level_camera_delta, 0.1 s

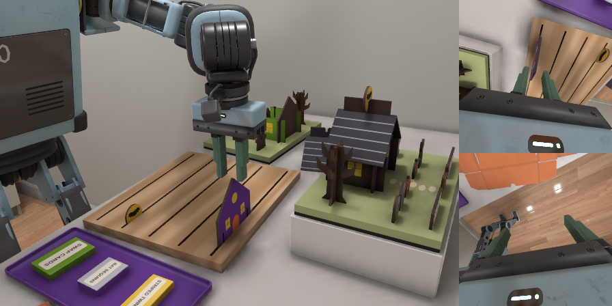R -647 178 353, 0 100 0, -67 0 -74, 110. L -11 301 621, 0 100 0, -87 0 48, 27. Base. Camera 1235, -2 40 92, 100 5 0

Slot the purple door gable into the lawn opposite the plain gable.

R500500500 L501518500500500499500 B500500500
